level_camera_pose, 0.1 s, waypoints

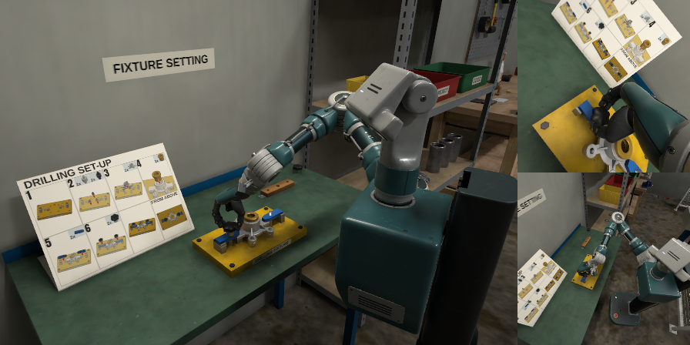R -84 581 906, 0 100 -1, -90 1 43, 37, tips 15 20 124, 23 72 125, 6 73 125, -10 43 56, -22 42 51. Base. Camera 678, 0 42 91, 100 0 0
R479645476500600499410501543037t500500500i500500500m500500500r500500500l500500500 B500500500

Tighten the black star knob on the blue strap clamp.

R479645476500600499443501582022t501515497i499495499m500492498r500499500l501499501 B500499500
